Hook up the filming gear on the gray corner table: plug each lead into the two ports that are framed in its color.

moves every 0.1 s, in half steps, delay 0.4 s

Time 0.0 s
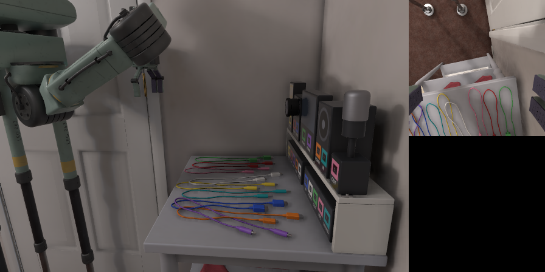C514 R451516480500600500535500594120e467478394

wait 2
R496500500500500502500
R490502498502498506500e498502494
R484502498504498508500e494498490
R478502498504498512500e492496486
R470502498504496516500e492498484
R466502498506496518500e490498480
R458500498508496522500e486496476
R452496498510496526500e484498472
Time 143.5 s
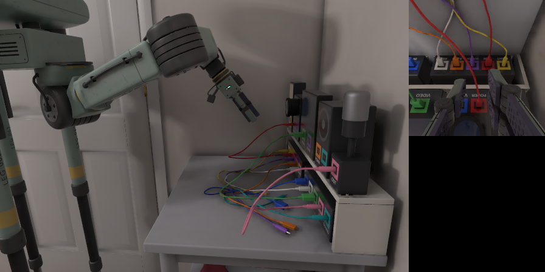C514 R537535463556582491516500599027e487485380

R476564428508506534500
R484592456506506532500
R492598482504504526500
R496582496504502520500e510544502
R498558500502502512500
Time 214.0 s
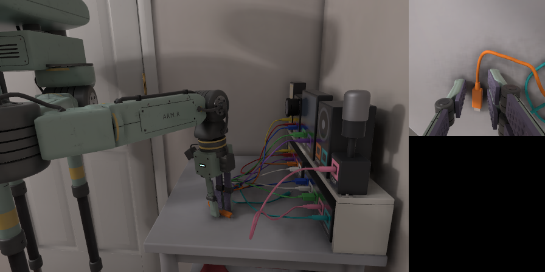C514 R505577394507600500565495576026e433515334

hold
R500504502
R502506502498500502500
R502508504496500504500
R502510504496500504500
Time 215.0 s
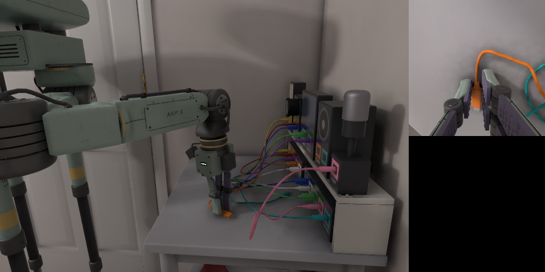C514 R505576394506600497565498576012e436513334

R500512500502500502494
R500512500502500502494
R500512500500500500494
R500512500500500500495
R500512500502500502494
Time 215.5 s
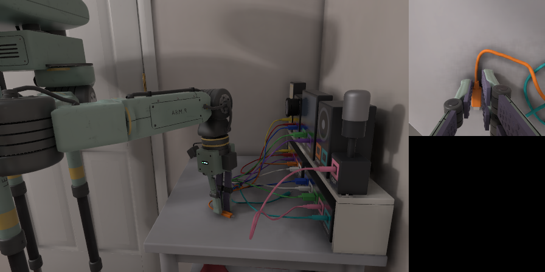C514 R505576395504600496565501576012e438513335

hold
hold
R500512500500500500500
hold
hold
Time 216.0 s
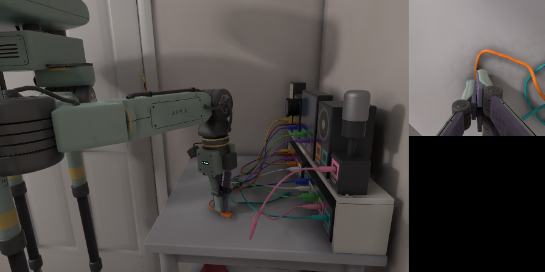C514 R505576395504600496565501576000e438513335

hold
hold
R500500500
R500492502
R500490500
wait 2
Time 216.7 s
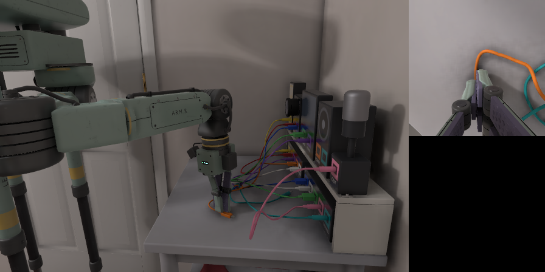C514 R505576395504600496565501576000e438513335

R500500500
hold
R500500500500500500526
hold
hold
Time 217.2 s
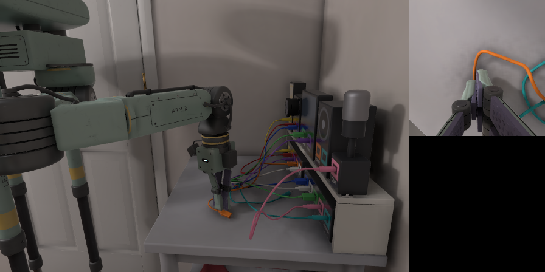C514 R505575395504600496565500576000e438512335

hold
hold
hold
hold
hold
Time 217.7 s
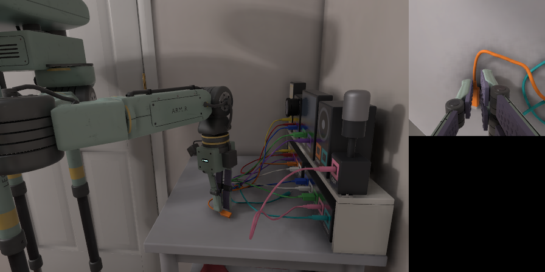C514 R505575395504600496565501576013e438512335

R498502498510500494496
R496504494518502488500
R496506494520504486500
R498506496518502488500
R498508498512500494500
R498508500
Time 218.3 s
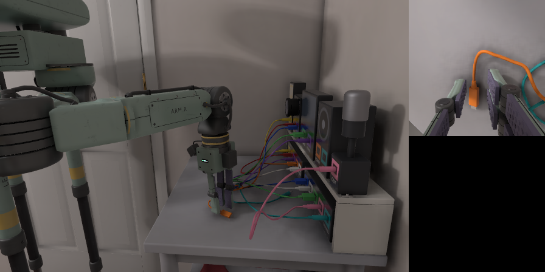C514 R505575395504600497565500576026e435514334

hold
hold
R502500500500500500490
hold
hold
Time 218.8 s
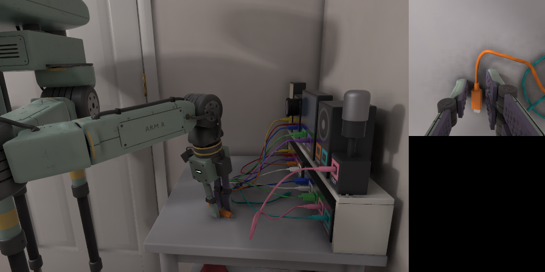C514 R504577394513598511565483574022e424521332

hold
hold
hold
R500502502494500504500
R502504502490500508500
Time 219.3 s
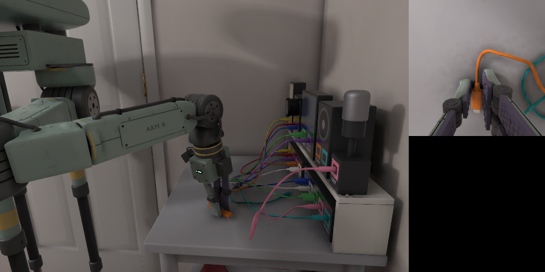C514 R504577394513598511565483574014e424521332

R502506502488500510500
R502504502488500510500
R502502502488500510500
R504502502490500510500
R502502502494500506500
hold
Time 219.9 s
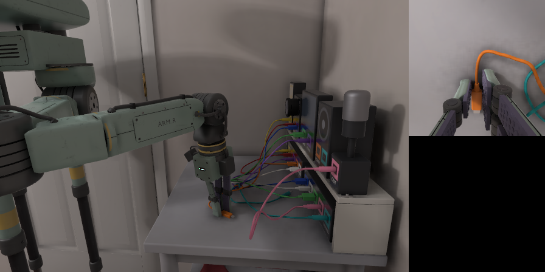C514 R505578394508600504566492575013e430519333

hold
R500502500
R500502500500500500494
R500502500500500500494
R500502500500500500494
hold
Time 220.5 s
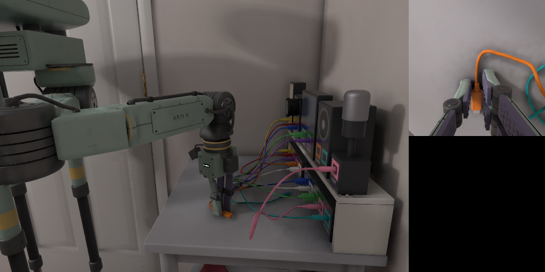C514 R505578395502600498566500575013e437515335

hold
hold
hold
hold
R510476500500498500500e506480502
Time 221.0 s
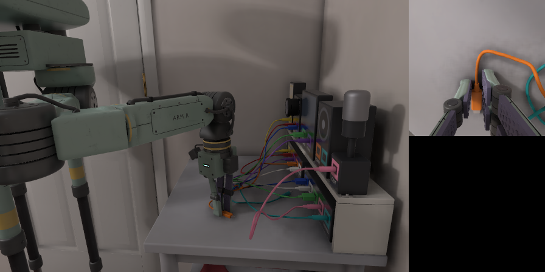C514 R505578395502600498566500575012e437515335

R524446500500496500500
R540416500498486498500
R552402502496474496500
R560402502496466494500e540454520
R568408502496462494500e540452522
R578416500496460492500
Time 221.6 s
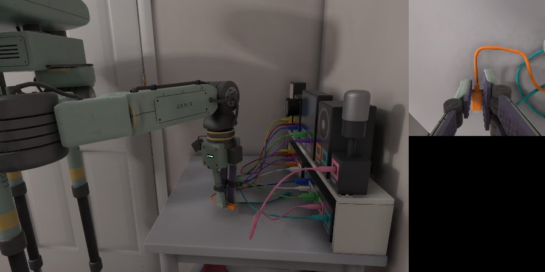C514 R509570395502600498564500577012e439512335

R586424500496460492500
R594440499498464492500
R596460497498468492500e552486534
R578492496498476494500
R552520496498488496500
